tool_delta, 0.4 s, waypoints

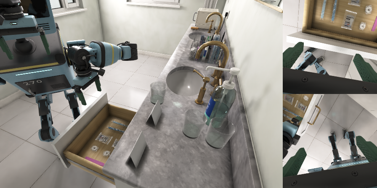R -411 220 530, 0 100 0, -92 0 -39, 110. L -239 459 583, 9 100 -3, -38 1 -92, 110. Camera 674, 1 61 79, 100 -2 0

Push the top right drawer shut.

R500500500 L451502555500491500500
